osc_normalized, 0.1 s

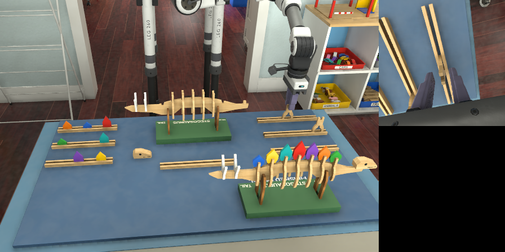R 566 360 85, -1 0 -100, -100 -1 1, 26. Base. Camera 1569 -99 739, -81 7 -59, 8 100 1

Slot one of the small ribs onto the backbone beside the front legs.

[-0.001, 0.001, -0.003, 0.000, 0.000, 0.000, 0.52, 0.000, 0.000, 0.000]
